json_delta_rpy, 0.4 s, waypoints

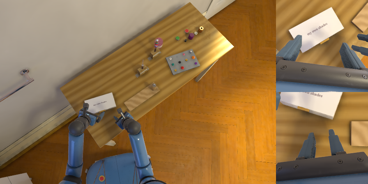R 480 -120 843, 51 35 -79, 57 -82 0, 34. L 524 9 907, 48 -32 -82, -56 -83 -1, 94. Base. Camera 254 -191 2089, 27 -6 -96, -21 -98 1

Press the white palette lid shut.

{"done": true}
